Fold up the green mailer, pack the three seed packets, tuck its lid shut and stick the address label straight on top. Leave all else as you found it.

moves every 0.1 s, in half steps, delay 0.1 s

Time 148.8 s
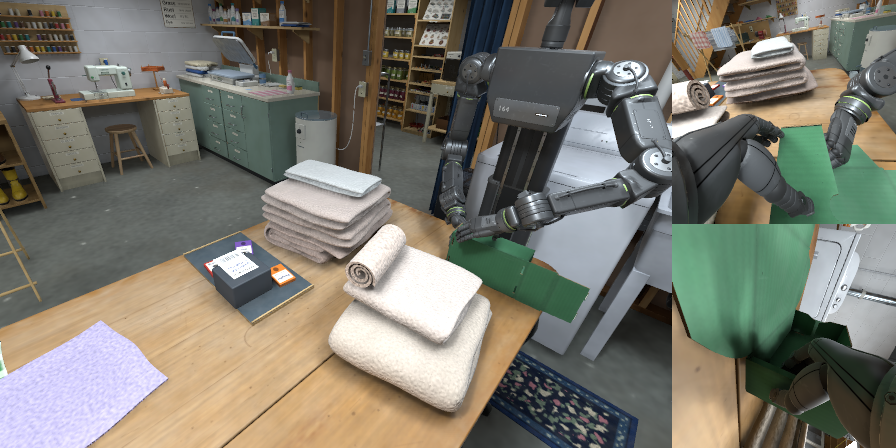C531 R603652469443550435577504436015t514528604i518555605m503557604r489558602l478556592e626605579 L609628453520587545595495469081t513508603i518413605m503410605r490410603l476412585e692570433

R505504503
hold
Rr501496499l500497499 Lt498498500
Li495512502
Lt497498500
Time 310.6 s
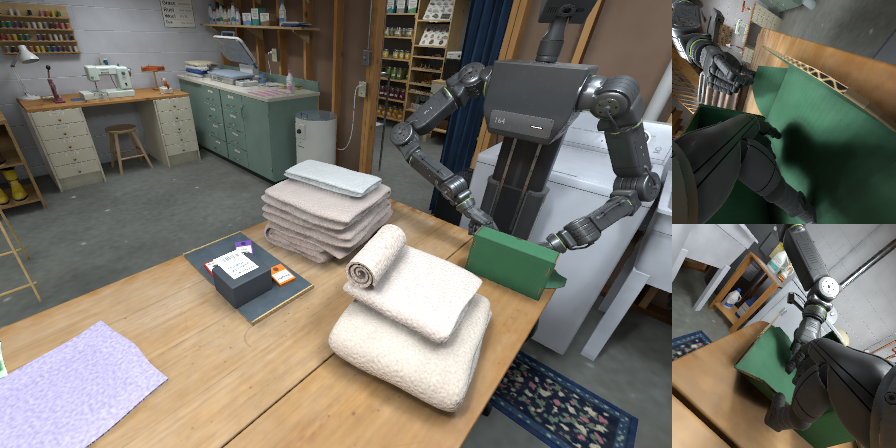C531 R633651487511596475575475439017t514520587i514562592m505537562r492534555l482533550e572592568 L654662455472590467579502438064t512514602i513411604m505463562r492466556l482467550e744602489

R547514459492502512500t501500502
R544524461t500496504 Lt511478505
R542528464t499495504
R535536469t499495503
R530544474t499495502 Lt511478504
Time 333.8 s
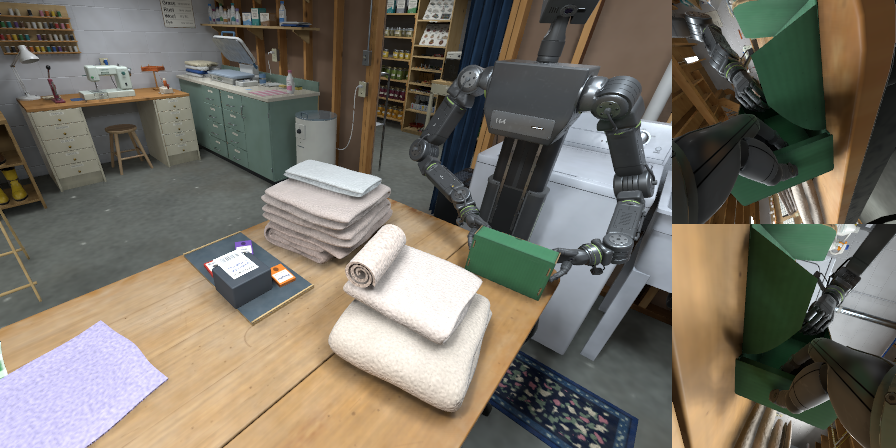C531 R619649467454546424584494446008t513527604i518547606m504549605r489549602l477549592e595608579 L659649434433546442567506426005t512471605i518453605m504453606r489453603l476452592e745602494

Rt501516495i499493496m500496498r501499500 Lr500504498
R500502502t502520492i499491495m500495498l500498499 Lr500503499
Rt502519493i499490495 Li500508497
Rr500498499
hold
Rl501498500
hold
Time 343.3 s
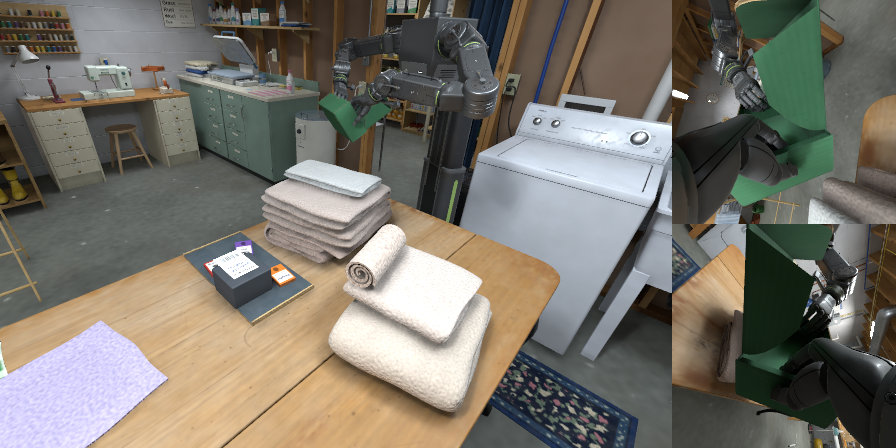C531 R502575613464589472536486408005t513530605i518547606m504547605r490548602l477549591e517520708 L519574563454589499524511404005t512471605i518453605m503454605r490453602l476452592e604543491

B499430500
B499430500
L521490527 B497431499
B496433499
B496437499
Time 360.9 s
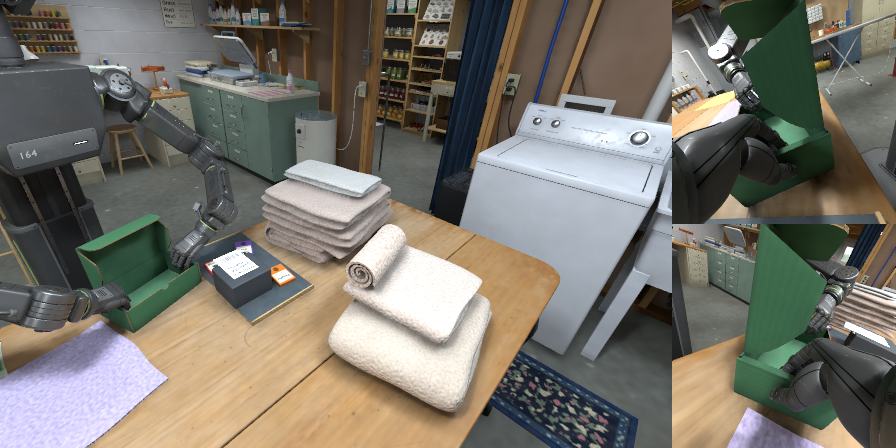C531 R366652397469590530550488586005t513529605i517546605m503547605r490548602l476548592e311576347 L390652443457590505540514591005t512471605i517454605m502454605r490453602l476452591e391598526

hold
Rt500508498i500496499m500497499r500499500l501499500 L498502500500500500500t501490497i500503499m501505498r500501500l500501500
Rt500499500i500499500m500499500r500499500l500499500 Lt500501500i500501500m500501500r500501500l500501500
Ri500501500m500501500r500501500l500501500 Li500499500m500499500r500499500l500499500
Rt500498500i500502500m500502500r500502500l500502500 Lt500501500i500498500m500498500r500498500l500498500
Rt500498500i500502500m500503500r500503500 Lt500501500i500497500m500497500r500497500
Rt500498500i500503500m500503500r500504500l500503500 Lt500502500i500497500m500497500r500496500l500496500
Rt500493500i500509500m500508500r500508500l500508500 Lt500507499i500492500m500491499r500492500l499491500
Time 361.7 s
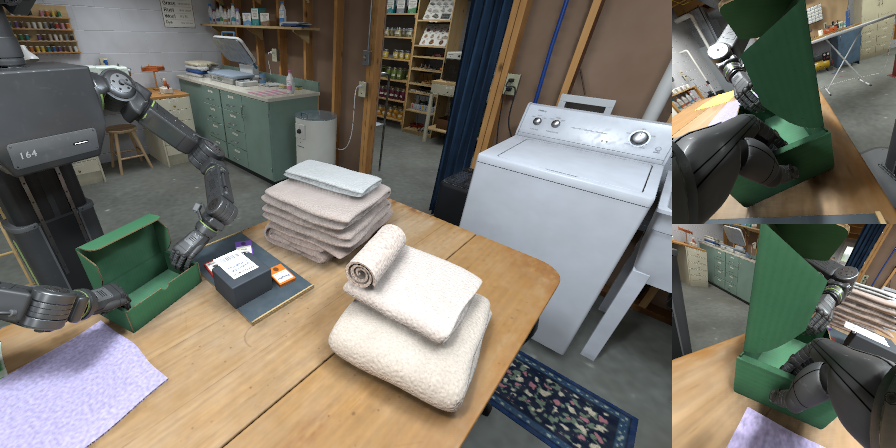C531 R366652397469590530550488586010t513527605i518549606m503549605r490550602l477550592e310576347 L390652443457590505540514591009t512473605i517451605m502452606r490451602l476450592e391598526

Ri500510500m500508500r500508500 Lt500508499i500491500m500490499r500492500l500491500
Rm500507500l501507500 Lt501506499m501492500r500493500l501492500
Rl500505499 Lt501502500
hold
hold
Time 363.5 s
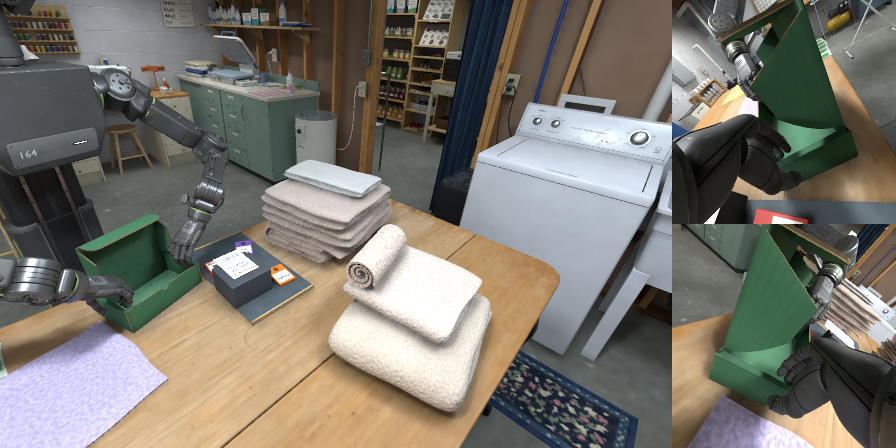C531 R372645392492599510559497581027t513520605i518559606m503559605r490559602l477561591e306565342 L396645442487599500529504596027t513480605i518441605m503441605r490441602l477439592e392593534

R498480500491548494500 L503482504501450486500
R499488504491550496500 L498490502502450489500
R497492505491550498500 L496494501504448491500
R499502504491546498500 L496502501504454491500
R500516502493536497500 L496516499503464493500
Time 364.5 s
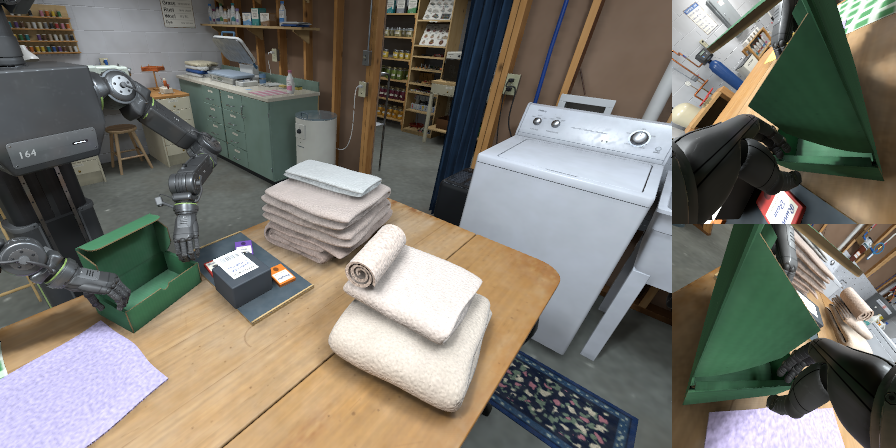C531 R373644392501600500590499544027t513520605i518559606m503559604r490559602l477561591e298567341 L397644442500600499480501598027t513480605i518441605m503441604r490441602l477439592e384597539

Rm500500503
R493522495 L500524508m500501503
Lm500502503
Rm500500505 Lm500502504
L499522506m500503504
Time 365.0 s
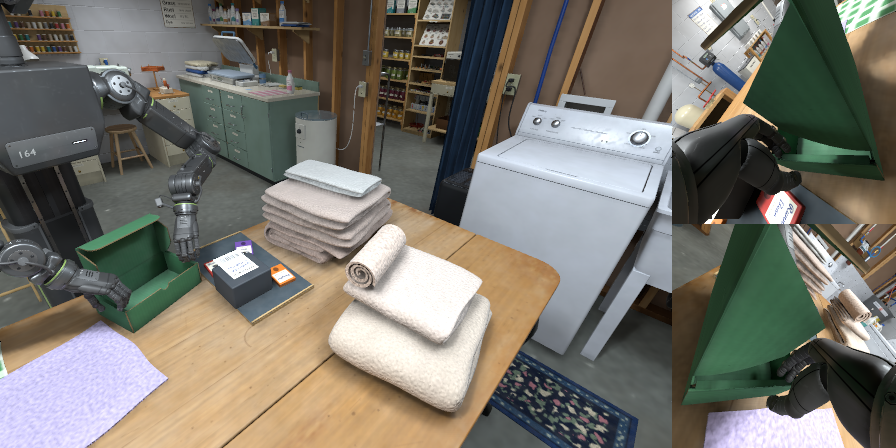C531 R373644392503600500590498544027t512520605i518559606m503559602r490559602l477561591e298568341 L397644442502600497480503598027t513480605i518441605m503440603r490441602l477439592e384598539

Rm500500506
Lm500503505
hold
Rm500501505 Lm500502505
hold
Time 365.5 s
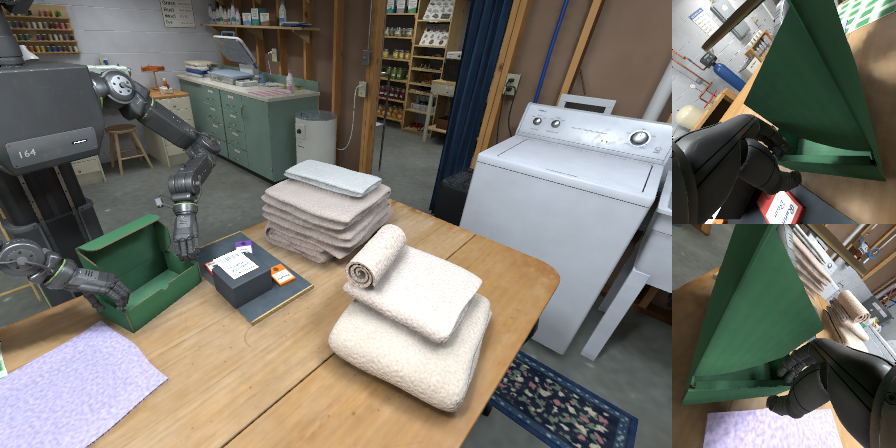C531 R373644392503600500590497544027t512520605i518559606m503558604r490559602l477561591e297568341 L397644442502600497480503598027t513480605i518441605m503441604r490441602l477439592e384598539

Rm500502505
Lm500502504
Rm500502505
R493524497 L500524508m500501504
R496518501500502508500 L501518506m500501504
R498510502m500503505 L503510506507502505500
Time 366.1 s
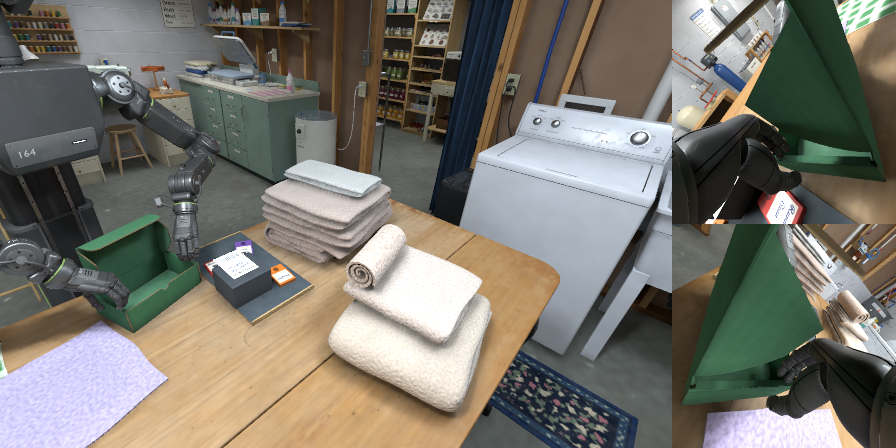C531 R373644392504600500590497544027t512520605i518559606m503558605r490559602l477561591e297568341 L397644442502600497480504598026t513480605i518441605m503441605r490441602l477439592e384598540

R505510503500498508500 L501510508507500505500
R511510502501492508500 L497510515
R518512501501484506500m500505503 L488512523505496503500
R527512501501476504500m500508503 L479514528505492503500
R533512500499472504500m500511503 L471516532505490503500m500503500
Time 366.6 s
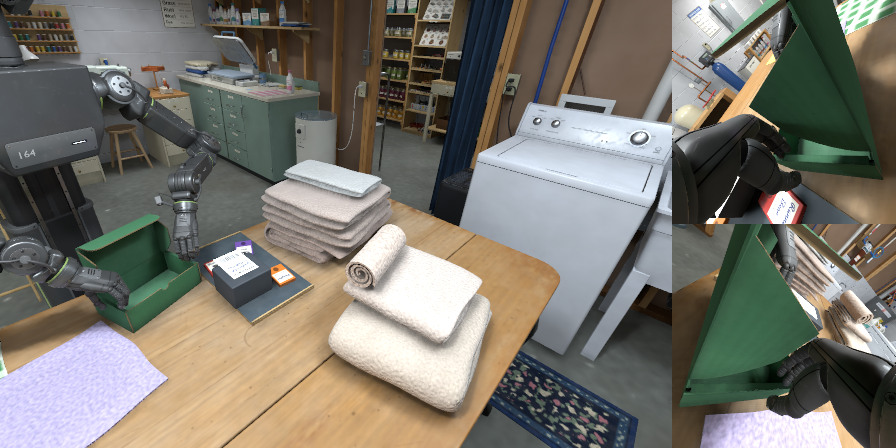C531 R374643392501600500589499546024t512520605i518559606m504552606r490559602l477561591e300567341 L397643443502600498480502598028t513480605i518441605m503439608r490441602l477439592e384597540

R537510501498470502500 L465516533505490505500m501507499
R539508503500470502500m500516504 L464516533505492505500m501510498
R540500505500468500500m500501498e574460513 L465516531505492503500m501508498
R540500507500470500500m500498497r500502501 L463514529505492503500m501508498
R540500507498470500500 L462514527505490503500m501508498
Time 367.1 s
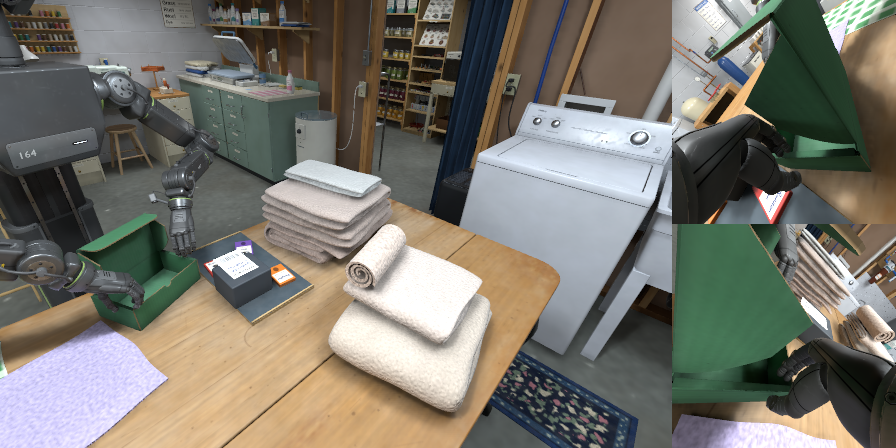C531 R381645393500600500578500563029t512520605i518559606m504563608r490558601l477562591e311561342 L392643448501600498473502596028t513480605i518441605m502438607r490441602l477439592e380597546

R540500509498470500500m500498498 L464512523505490503500m501506499
R540500509500470500500r499502501 L463510517505490503500
R539500511500468500500 L462510513504492501500
R537500511500468500500 L461506507502492502500m501500500
R535500512500468500500r500499500 L460506503502492502500m501498500
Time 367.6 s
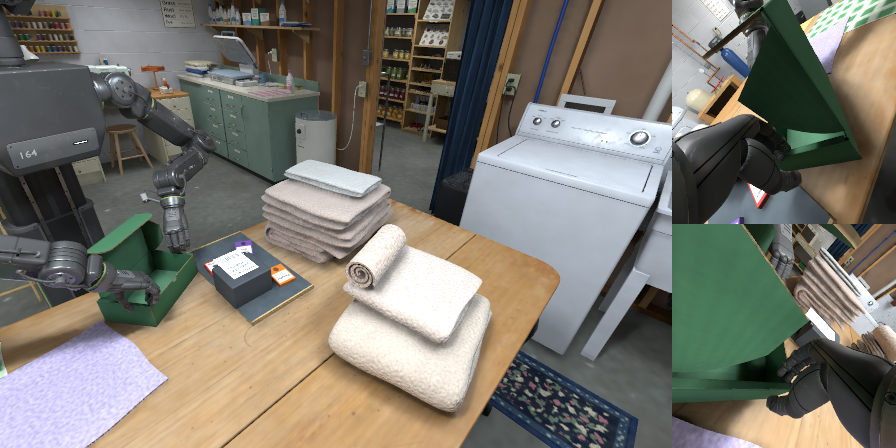C531 R389645394500600500563500578027t512520605i518559606m504559605r489560602l477562591e321561346 L385644451501600499467501594024t513480605i517441605m504447605r490441602l477439592e375598549

R533498512502470500500m499500501r500499500 L459506500502492502500m500497501
R530500511502470500500 L458504494502490502500m500495501
R530500509502470500500 L459504489502490502500i501501500m500494502
R530500509500470498500 L459504485500490502500m500493502
R528500509500470498500m500501500 L461506485500492500500i501502500m499493502
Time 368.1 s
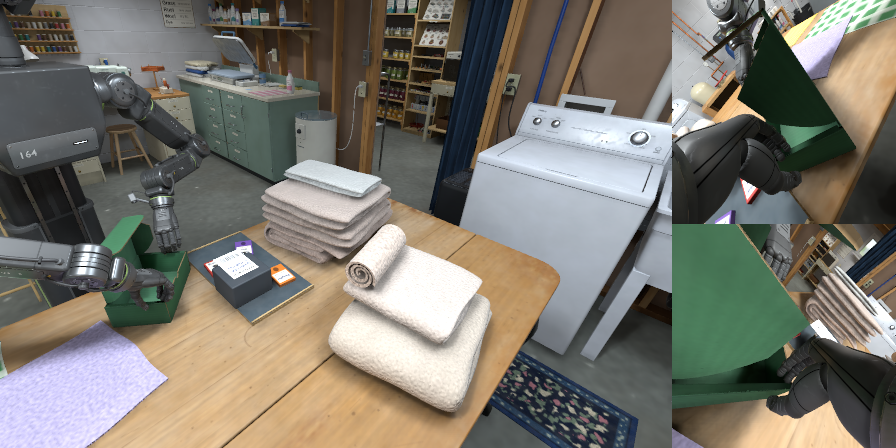C531 R396645396500600500545500589027t512520605i518559606m503558605r489560602l477562591e327567351 L378644451500600500460500592025t513480605i517440605m504446604r490441602l477439592e370602548

R524500508500474498500 L463506487500494500500m499492502
R518498507500480500500 L469506487502496500500i500503500
R511496506500488500500 L480504492502498502500m500492502e495514485
R505494503e514494508 L489500494e504506489
R501488504 L493494497502500502500i501504500
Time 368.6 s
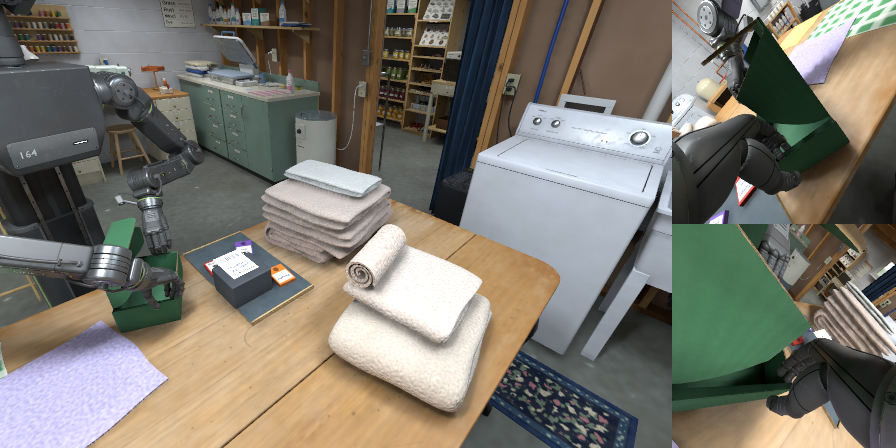C531 R400645398500600500529500596027t512520605i518559606m503558605r489560603l477562591e332570355 L372644448501600499456501590026t513480605i518440606m503443604r490441602l477439592e365606545

R498480502m500501500 L496486499m500493502
R498472500 L496476501m500494502
R498468500 L498470502i499499500m500501500
R498476500 L498476502i499498500m500504499
R498484500 Lm500505499
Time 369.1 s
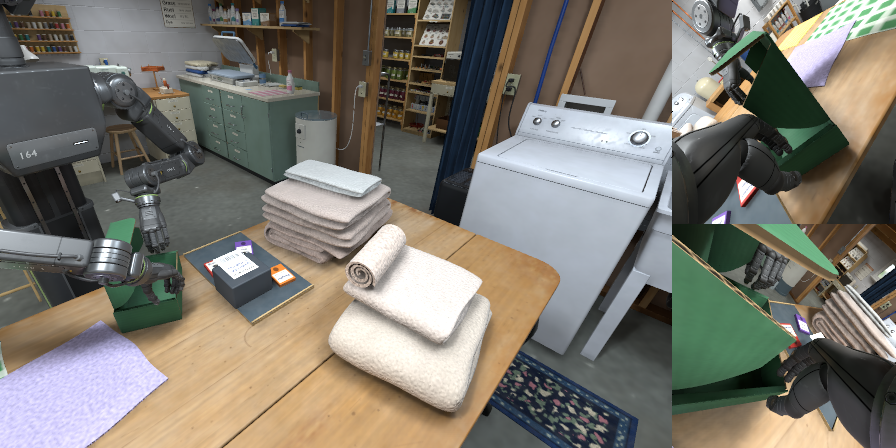C531 R401641398500600500529500596027t512520605i518559606m503559605r489560603l477562591e332567354 L372641448500600500456500590028t513480605i518444606m503436607r490441602l477439592e366606544

hold
L498498500
hold
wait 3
R498498502 L498496500
R498496502
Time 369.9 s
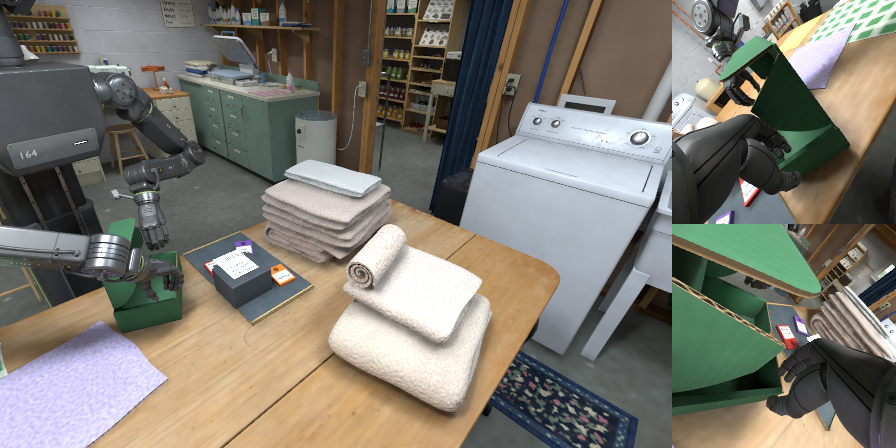C531 R401639398500600500529500596027t512520605i518559606m503559605r489560603l477562591e332566354 L372639448500600500456500590026t513480605i518442606m503441606r490441602l477439592e366606543

hold
hold
hold
R507488480507500497500t500498500i500502500m500502500r500502500l500501500 L518490521487500494500t500502500i500497500m500498500r500498500l500498500
R512476457515500495500t500493500i500507500m500507500r500507500l500505500 L540482539477500488500t500508500i500492500m500492500r500492500l500493500
R511462431527504491500t500487500i500513500m500512500r501510500l500513500 L575480555477502486500t500513500i500487500m500487500r500489500l500487500
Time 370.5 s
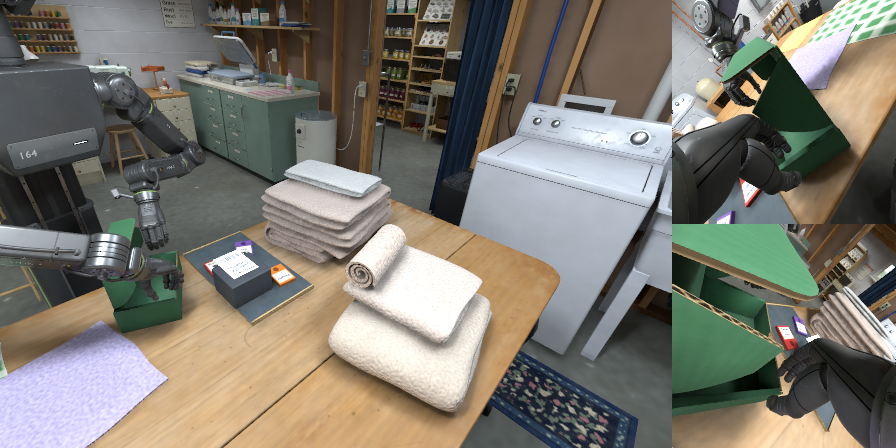C531 R401638398500600501529499596028t512519605i518559606m503560605r489560603l477562591e332566354 L372638448500600499456501590027t513480605i518441606m503441606r490441602l477439592e367606544

R500452414532510488500t500483499i500516499m500515500r501513500l500514500 L601486558483504487500t500517500i500483500m500485500r500487501l501486499
R478448404534518487500t500481499i500518499m500517500r500516500l500514498e430508462 L623494558492504489500t500518500i500482500m500483500r500485500l501486497
R456444405534522485500t500482499i500517499m500519500r500519500l500512496e412500453 L635498556499504492500t500519499i500482499m500482500r500480499l500488495
R430440418530524486500t500487499i500512499l500509496 L639500555503504493500m500486499r500485499l500490495
R411436437528522487500i500506499r500508499l500507497 L639498555503504493500m500492499r500490499l499493496
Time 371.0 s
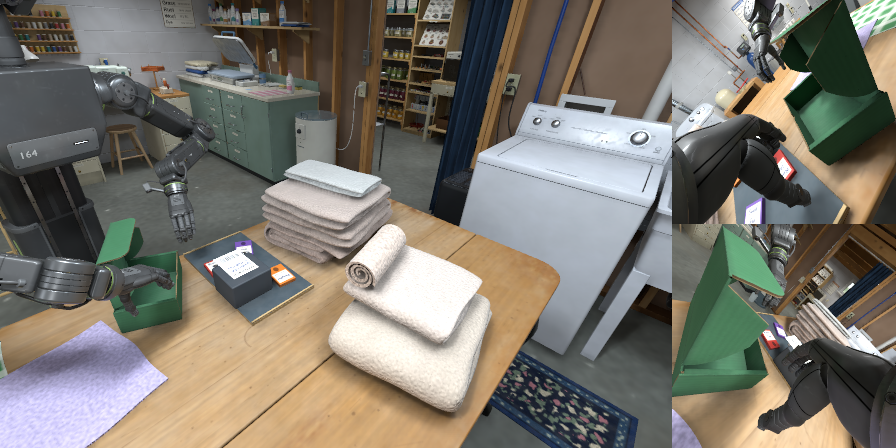C531 R400630383508598520535478591073t512497604i518583605m503581606r490580603l477580590e322568348 L392636459508599489458514590073t513503605i518417606m503418606r489420603l477420589e374588559

R396436467522518490500r500504499l500505497 L639498555502504491500
R387436493517512493500 L635498556i500499500
R385440514513506495500 L623500550501502494500l500499500
R384442524511504496500e383462483 L606500543501502494500
R391446527510502498500l499502499e390456490 L573498529
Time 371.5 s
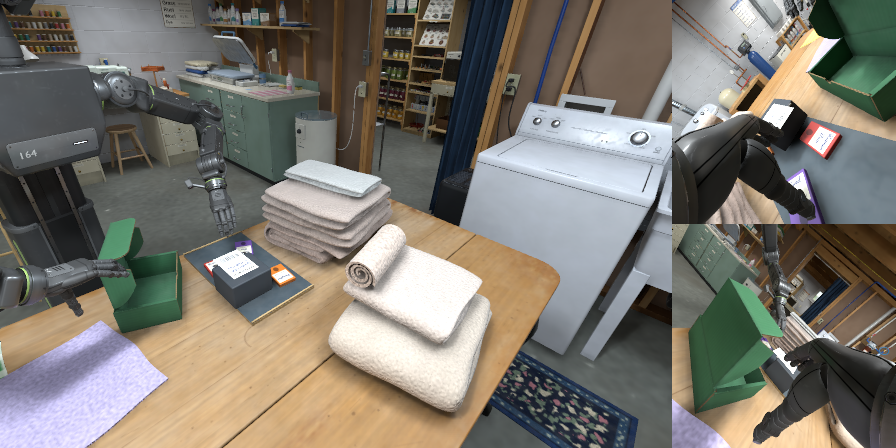C531 R382617376518593533543463582081t512490603i518588604m503589605r490590602l477586587e296564340 L419637469511599490462514591081t513510603i518411604m503411605r489410602l476412585e383574563

R403452524508502499500 L540498517
R430466519506502499500
hold
hold
hold
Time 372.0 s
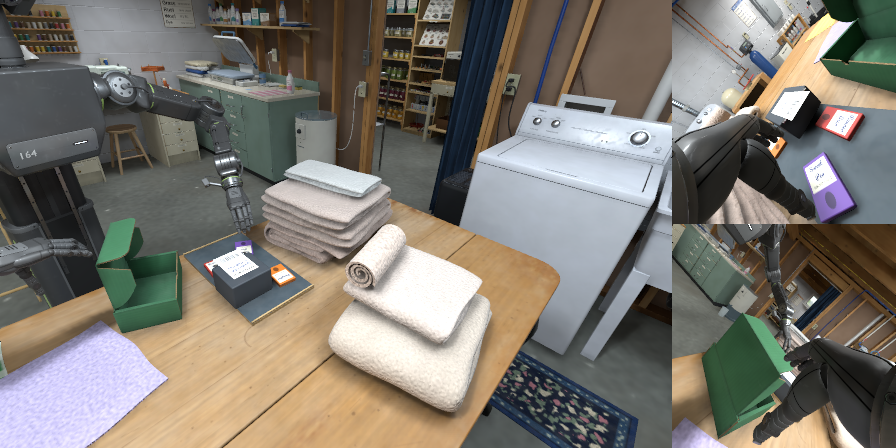C531 R365609380521591536544458580081t512490603i518588604m503589605r490590602l476588586e278557339 L428636473513599490462514592081t513510603i518411604m503411605r489410602l477412586e385571562

hold
hold
Lt500501500i500498499
Lt500506498i500493497m500496499r500498499
Lt498513493i500485492m500489494r500492496l499496497
Lt499517489i500479486m500484490r500485491l499492495
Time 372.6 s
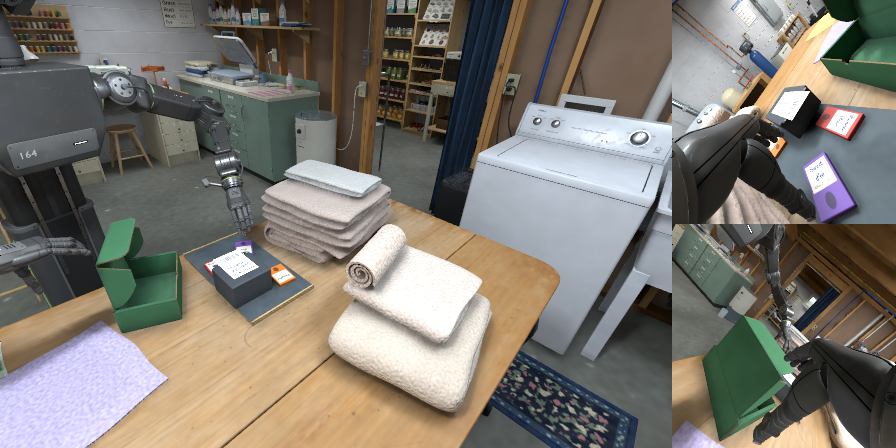C531 R365609380520591537544458580081t512490603i518588604m503589605r490590602l476588586e278557339 L428637473513599490462514592081t513512603i518411604m503410605r489410602l477412586e385571562

Lt500515489i500484489m500484488r500484489l498486488
Lt501509491i500490491r500489492l498485486
Li500498496m500493494r500493494
Li500498496r500495496
Ll500498497
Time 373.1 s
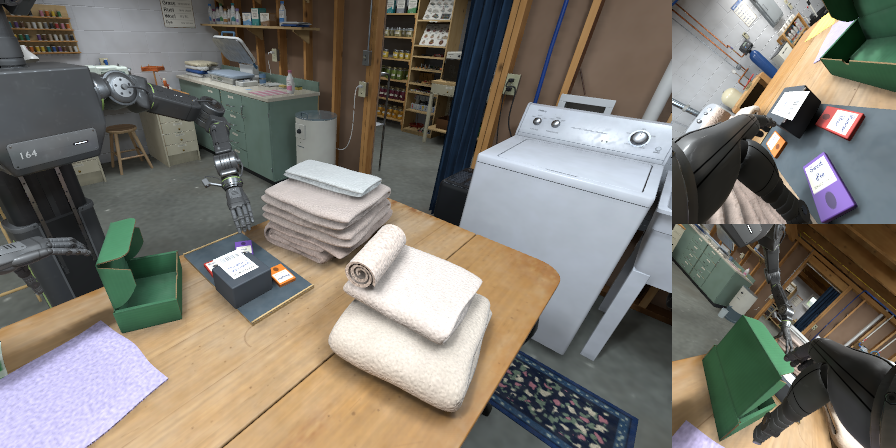C531 R365609380520591537544458580081t512490603i518588604m503589605r490590602l476588586e278557339 L428637473513599490462514592081t512530590i517392593m503391592r489392590l474397572e385571562

L498514500504500501500t500495505i500505504m500506505r500505504l502504505
L498538500511500504500t500490509i500505504m500511509r500510508
L498564502516500507500i500505504r500508506l501505505
L498582502520500508500t500498502i500506504m500505504r500505504l501504504
L496586503518500507500m500502502r500503502
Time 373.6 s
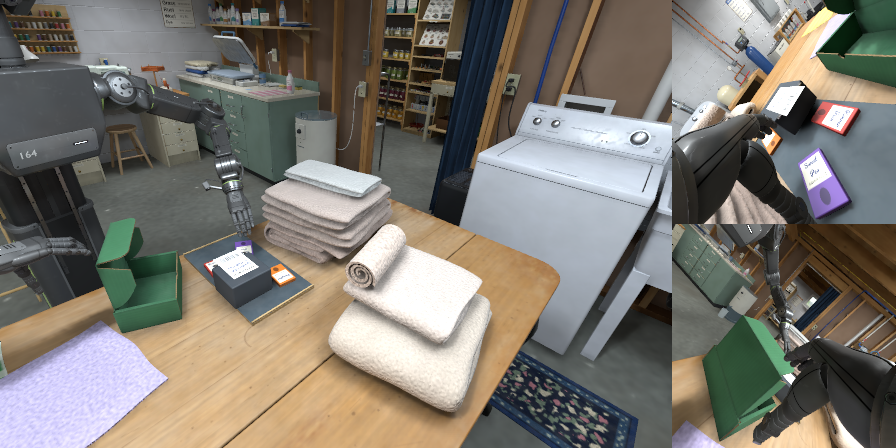C531 R365609380520591537544458580081t512490603i518588604m503589605r490590602l476588586e278557339 L428641473512599494462510592081t512523596i517396595m503398598r489397594l476400576e385574561

L496580501513500506500t500502498
L496568501509500502500t500498501m500501500
L498554500i500499500m500501500
L498538500t500496502i500502501m500502500
Lt500500501i500501500m501500500
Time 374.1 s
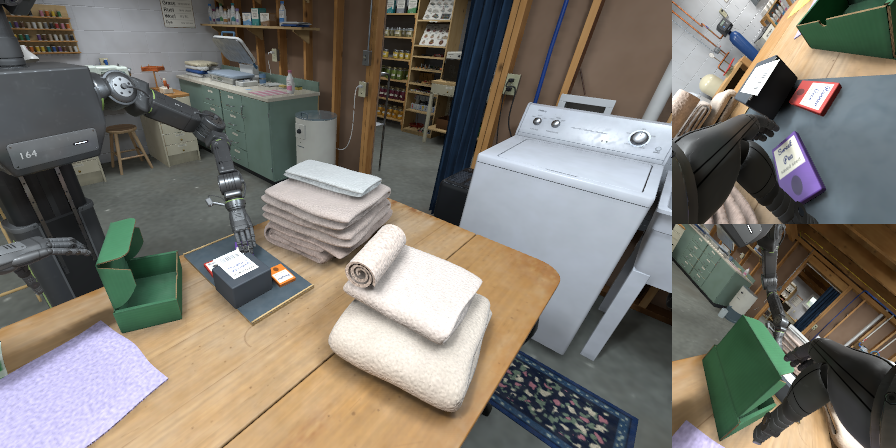C531 R365609380520591537544458580081t512490603i518588604m503589605r490590602l476588586e278557339 L428656474508600503462500592081t512522597i517401598m503400599r489400596l477403579e385583555

L498508502t500499501m500499500
Li500499500m500499500
hold
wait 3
L500500502t500495503i500507504m500506504r500506504l500505504
L500502502t500489506i500512507m500512506r500511506l500510507
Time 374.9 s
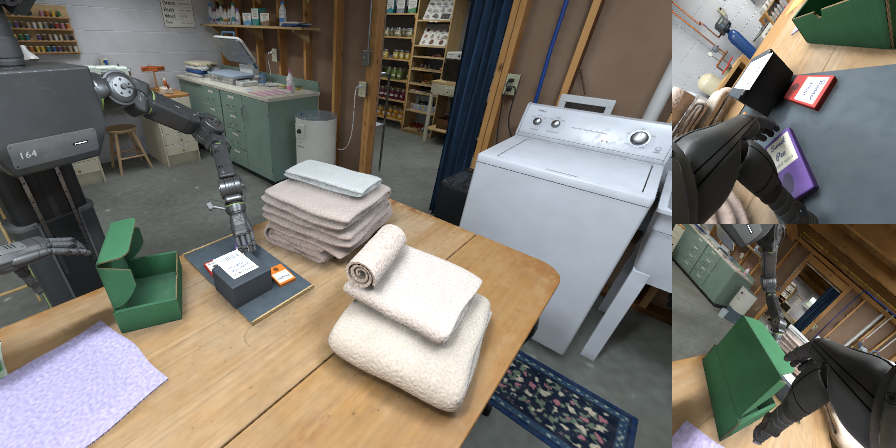C531 R365609380520591537544458580081t512490603i518588604m503589605r490590602l476588586e278557339 L428659474508600503462500592081t512520598i517401598m503400600r489400596l477403579e385584554

Li500513506m500513505r500512505l500510507
Lt500491504i500513504m500513503r500513503l500509506
Lt500490502m500511501r500510501l500507504
Lt500496501i500498499m500499500r500501500l500502501
Lt500489503i500497500r500501500
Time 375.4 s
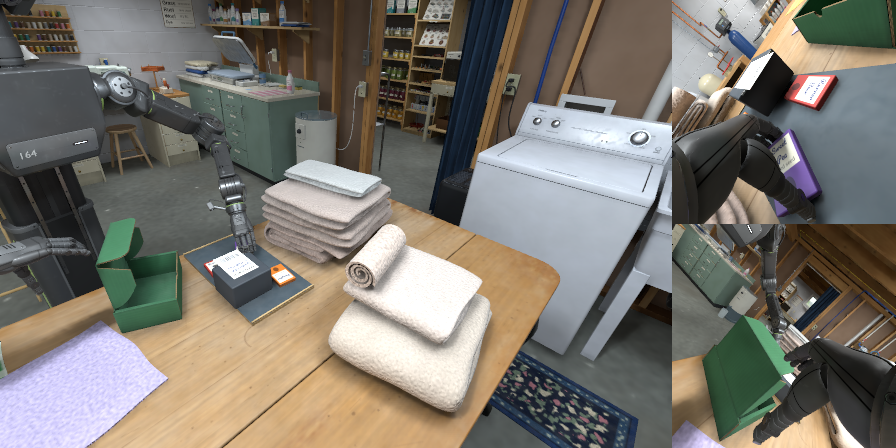C531 R365609380520591537544458580081t512490603i518588604m503589605r490590602l476588586e278557339 L428659474508600503462500592081t512512603i517415605m503414605r489414602l477415588e385584554

R498498502 Lt500485505i500500501
Lt500487503i500503501m500501500r500503501
Lt500486504i500507502m500505501l500501501
L498490500r501505501
L498470500m500504501r501504501
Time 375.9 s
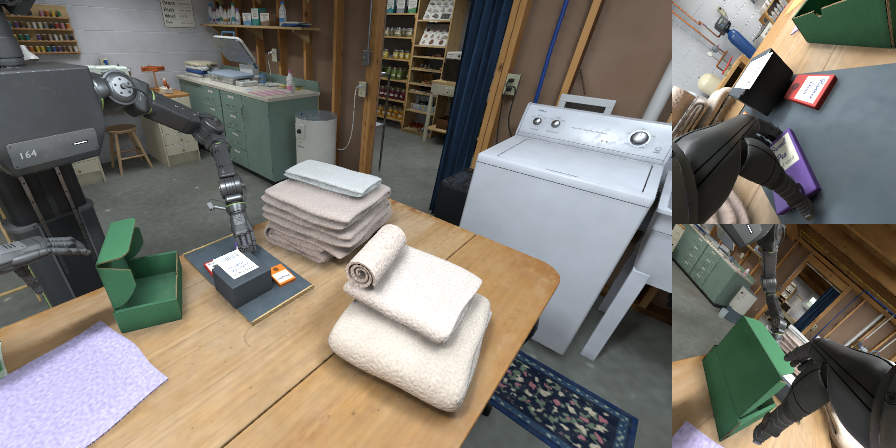C531 R365609380520591537544458580081t512490603i518588604m503589605r490590602l476588586e278557339 L428659474508600504462500592081t512510603i517412605m503412605r489412602l477415587e385584554

L498438500
L498404500
L488386490498506500500t499488503
L474382470498516502500
L456404447499530506500
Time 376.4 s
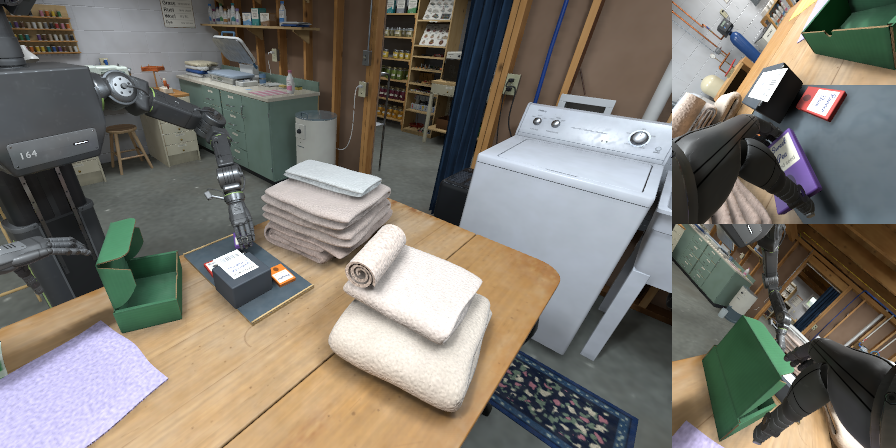C531 R365609380520591537544458580081t512490603i518588604m503589605r490590602l476588586e278557339 L428647474508600503462500593081t513508604i517412605m503412605r489412602l477417588e386578557

L442438428498540509500
L431468415498548509500
L426488410496552509500
L424494409496552509500
L424498409496552509500e529540425
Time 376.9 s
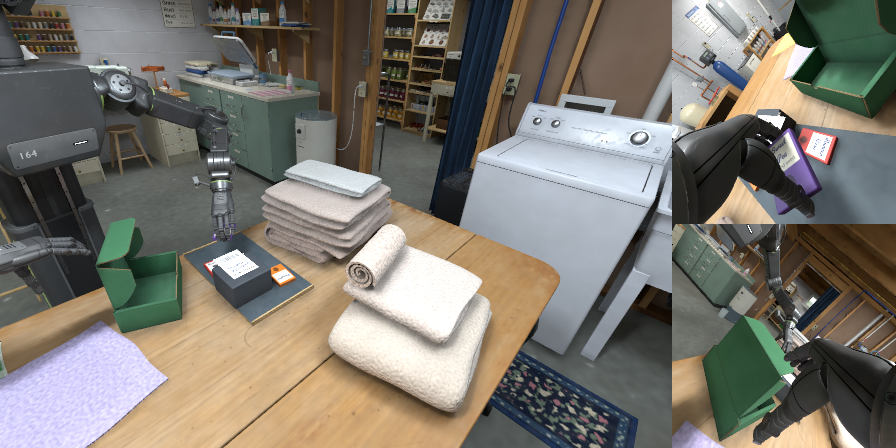C531 R365609380520591537544458580081t512490603i518588604m503589605r490590602l476588586e278557339 L417635460504600501487500599081t513508604i517412605m503412605r489412602l477417588e391578553

L423498407496552509500
L425498406496552509500
L421500407496550511500
L415502406496548511500
L402508413494540513500t498489503
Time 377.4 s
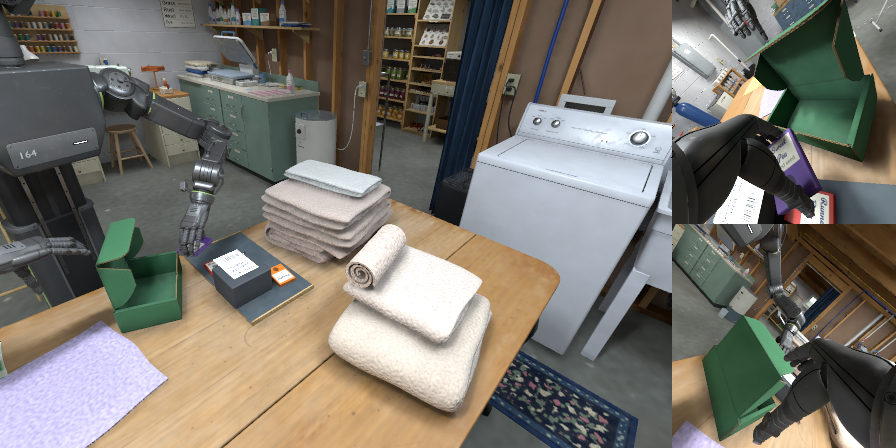C531 R365609380520591537544458580081t512490603i518588604m503589605r490590602l476588586e278557339 L403635442498600498522503598081t513508604i517412605m503412605r489412602l477417588e396586537

L388518423493528516500
L389540439494516513500
L404572457497508505500
L430596474501502496500
L455604486504500487500
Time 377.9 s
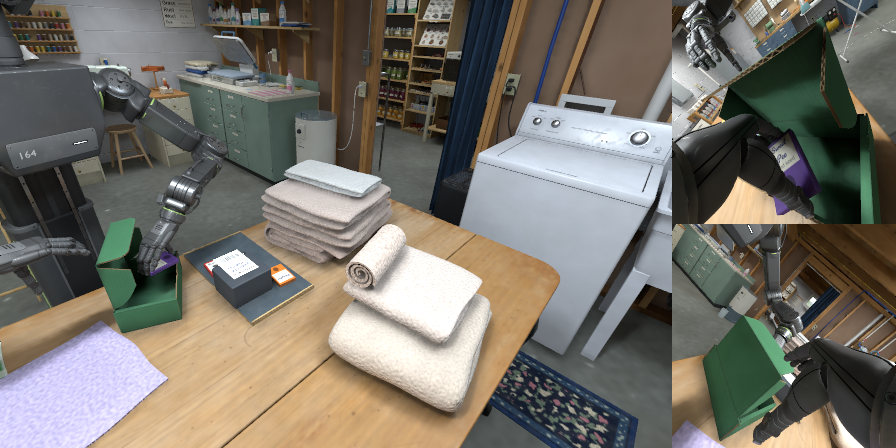C531 R365609380520591537544458580081t512490603i518588604m503589605r490590602l476588586e278557339 L383640427489599496540508591081t512509604i517413605m503412605r489412602l477417588e394596522

L475594495505500483500
L486578499507500480500
L492554500
L494530501502500491500
hold
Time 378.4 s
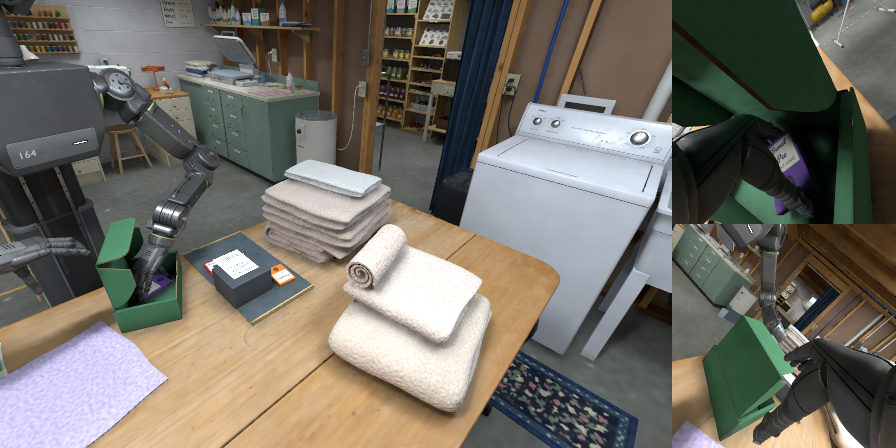C531 R365609380520591537544458580081t512490603i518588604m503589605r490590602l476588586e278557339 L377658425498600500540501591081t512509604i517413605m503412605r489412602l477417588e388602518

Lt500489503i500506502
L500500502
hold
Lt500492502i500505501m500502500r500503501
Lt500497501i500501500m500501500r500501500
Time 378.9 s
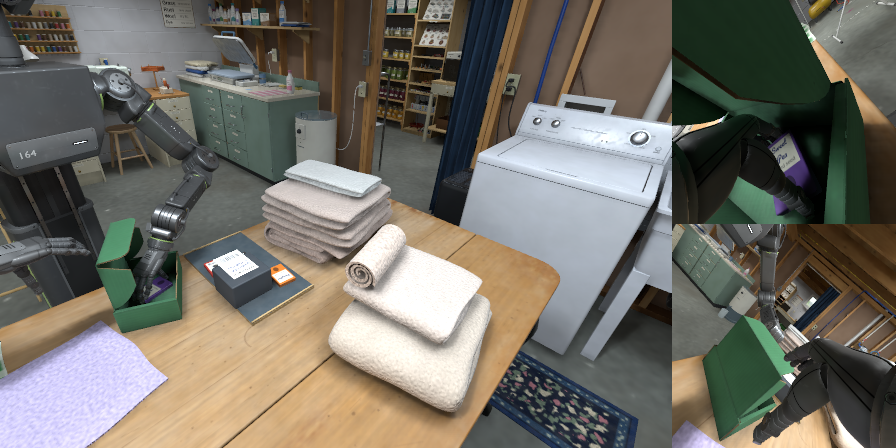C531 R365609380520591537544458580081t512490603i518588604m503589605r490590602l476588586e278557339 L377660425500600500540500591081t512509604i518413605m503413605r489412602l477417588e388603518

Lt500500499i500499500m500499500r500499500
Lt500500499i500498499m500498500r500498500l500499499
Lt500501500i500497499m500497500r500497500l500498499
Lt500502499i500496498m500496499r500497499l500497498
Lt500505498i500490495m500494497r500493497l499493496
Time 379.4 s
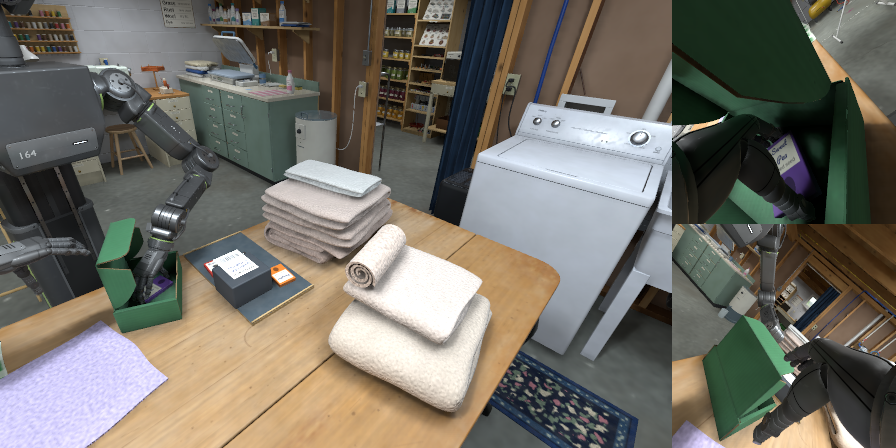C531 R365609380520591537544458580081t512490603i518588604m503589605r490590602l476588586e278557339 L377660425500600500540500591081t512512602i518413605m503412605r489411602l477417588e388603518

Lt500505497i500491495m500493496r500493496l499490493
Li500493496m500495497
Li500496497r500498499
Li500497498l500495496
Li500497498l500497498
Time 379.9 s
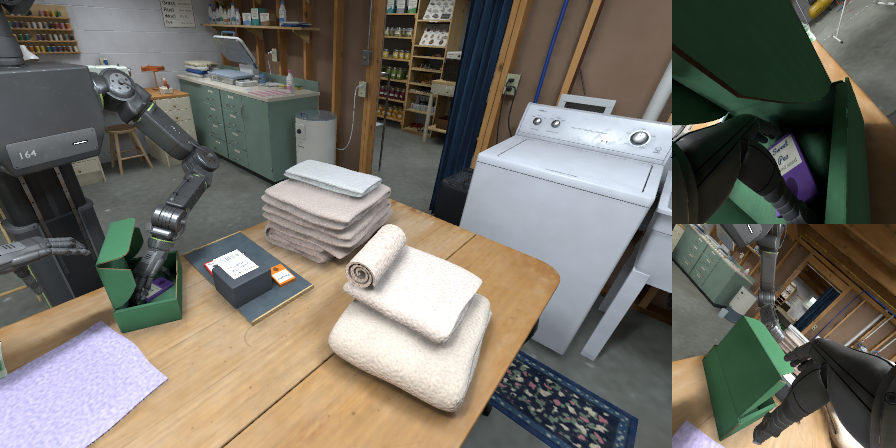C531 R365609380520591537544458580081t512490603i518588604m503589605r490590602l476588586e278557339 L377660425500600500540500591081t512517600i517407603m503404601r489403598l477409583e388603518

Li500497498l500497498
Lt501500500i500497498
L498496502
L500476502499500504500
L500452502496500509500i501496497
L505420503493500516500i501496497l500501500
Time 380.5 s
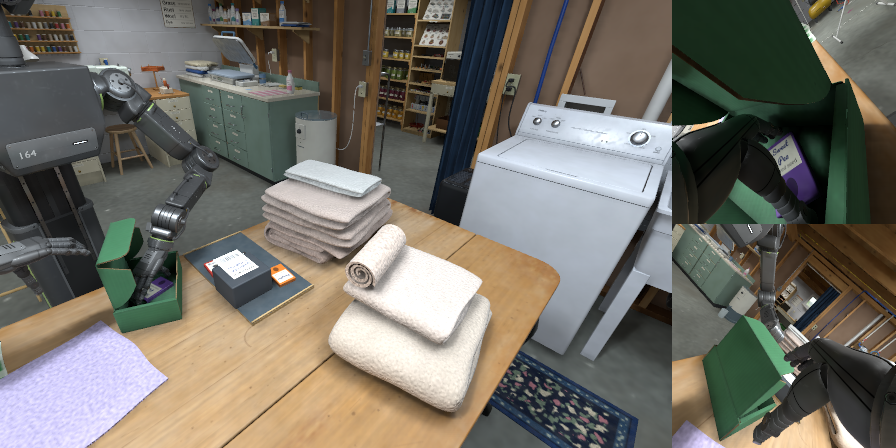C531 R365609380520591537544458580081t512490603i518588604m503589605r490590602l476588586e278557339 L377659425499600500540500591081t513517599i517407603m503404601r489403598l477405581e388603518

L512398508492500520500i500496497
L534388516493500518500i500497498
L558394526i500497498
L590420536500496500500l500500501
L612446542505488493500l500499500
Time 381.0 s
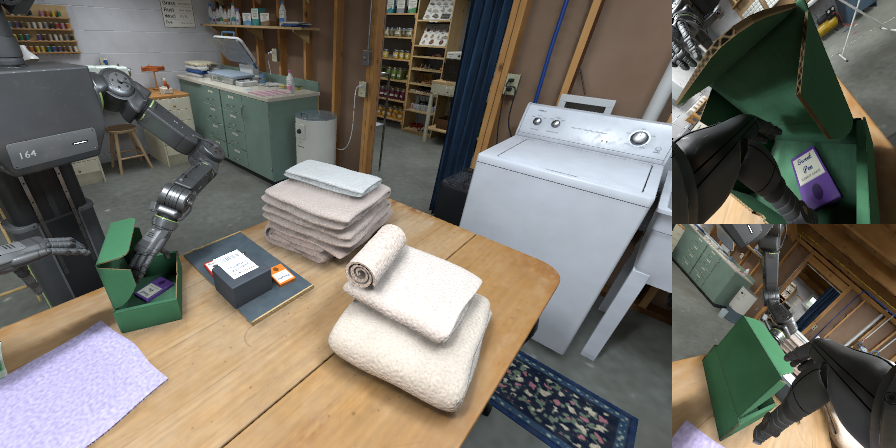C531 R365609380520591537544458579081t512490603i518588604m503589605r490590602l476588586e278557339 L381641426489599496540508591081t513517599i517407602m503404601r489403598l477406581e393597522

L618468541506474491500i500497498
L613480536506462491500i500497498
L599486528505454493500i500497498
L592488523503450495500i500497498
L588488522504450497500i500497498
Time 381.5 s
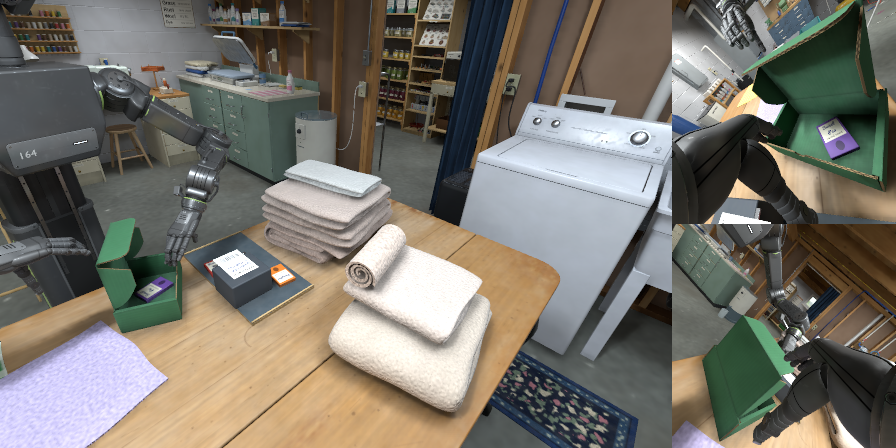C531 R365609380520591537544458580081t512490603i518588604m503589605r490590602l476588586e278557339 L402634433494600497524504597081t513517599i517407603m503404601r489403598l477405581e398589529

L585488521504448497500i500497498
L585488521504448497500i501497498
L583488521502448498500i501496497
L583488521502448498500i500496497
L583488521501450496500i500496497
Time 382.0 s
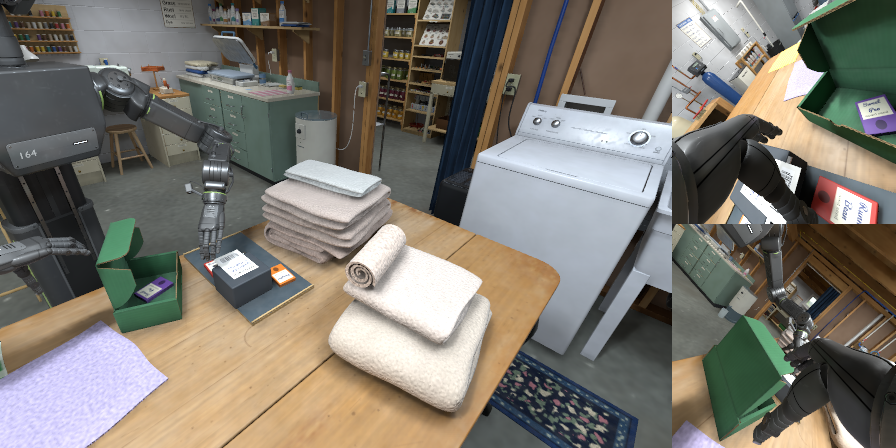C531 R365609380520591537544458580081t512490603i518588604m503589605r490590602l476588586e278557339 L420632437496600498489501599081t513517599i518407603m503404601r489403598l477405581e398587532

L583488521503448495500i500497498
L585488521503448495500i500497498e509492492
L591490519504448497500
L601494518504450497500
L614506509502456498500
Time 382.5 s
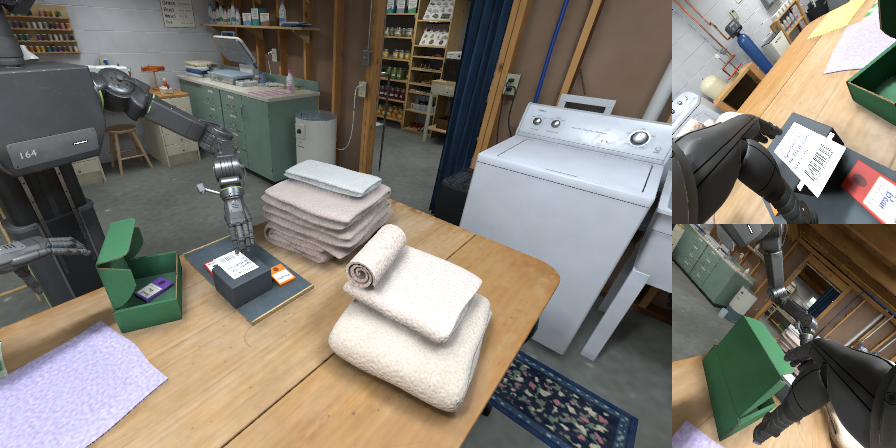C531 R365609380520591537544458580081t512490603i518588604m503589605r490590602l476588586e278557339 L437630441499600499456500590081t513517599i517407602m503404601r489403598l477405581e399586531

L622516501502464498500
L619524494
L604528491502488498500
L570522493
hold
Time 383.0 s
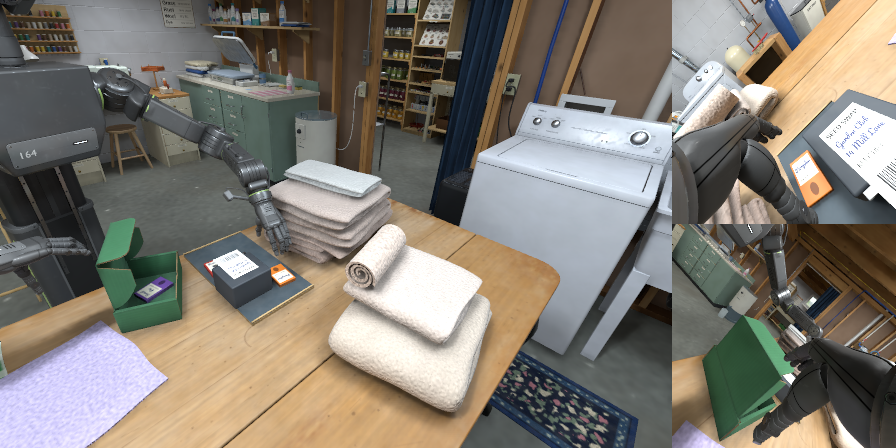C531 R365609380520591537544458580081t512490603i518588604m503589605r490590602l476588586e278557339 L460633441499600500437499577081t513517599i517407602m503404601r489403598l477405581e403586521

hold
L500500500
hold
hold
L498528502t498503499i500494496m500497498r500497498l500498498
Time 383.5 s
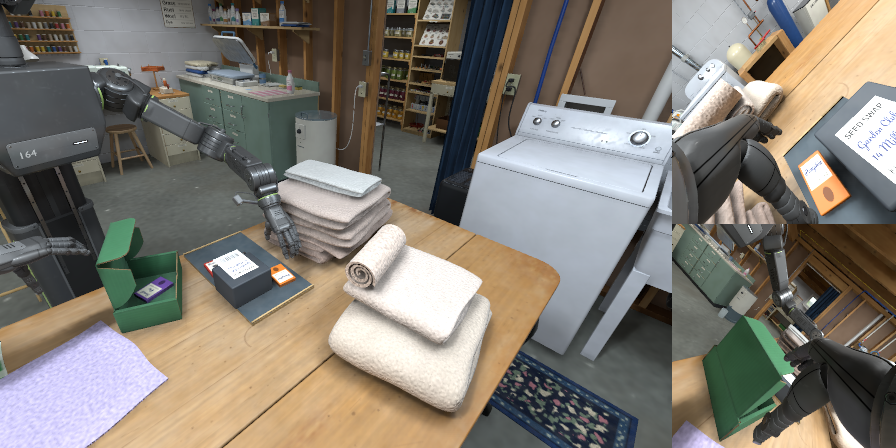C531 R365609380520591537544458580081t512490603i518588604m503589605r490590602l476588586e278557339 L464634441500600500436500577081t513517599i517407602m503404601r489403598l477405581e403585517

L497556505i500494496
L495586507i500495496m500497498
L496596509t499501499i501496497l499497498
L497594507i501497497
L497584507i501497497
